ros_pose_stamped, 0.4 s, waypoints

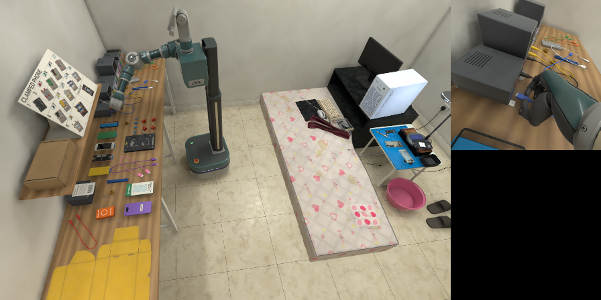R 646 -84 26, 38 -10 -92, -20 -98 3, 2, tips 18 33 107, 18 56 109, 6 45 62, -10 43 55, -22 42 50. Base. Camera 194 1417 1305, -15 -58 -80, -96 27 -1
pose: {position: {x: 0.6457, y: -0.0844, z: 0.0261}, orientation: {x: 0.976, y: -0.093, z: 0.196, w: 0.035}}
gripper: {position: 0.0024}
thumb: {thumb_x: 0.0183, thumb_y: 0.0334, thumb_z: 0.1073}
index: {index_x: 0.0183, index_y: 0.0565, index_z: 0.1092}
middle: {middle_x: 0.0063, middle_y: 0.0451, middle_z: 0.0620}
ring: {ring_x: -0.0099, ring_y: 0.0431, ring_z: 0.0553}
little: {little_x: -0.0219, little_y: 0.0419, little_z: 0.0505}
base: {forward: 0.0000, left: 0.0000, turn_left: 0.000}

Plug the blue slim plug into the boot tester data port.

pose: {position: {x: 0.6543, y: -0.0874, z: 0.0247}, orientation: {x: 0.978, y: -0.038, z: 0.202, w: 0.035}}
gripper: {position: 0.0000}
thumb: {thumb_x: 0.0194, thumb_y: 0.0445, thumb_z: 0.1013}
index: {index_x: 0.0203, index_y: 0.0465, index_z: 0.1032}
middle: {middle_x: 0.0063, middle_y: 0.0451, middle_z: 0.0619}
ring: {ring_x: -0.0107, ring_y: 0.0431, ring_z: 0.0556}
little: {little_x: -0.0214, little_y: 0.0419, little_z: 0.0507}
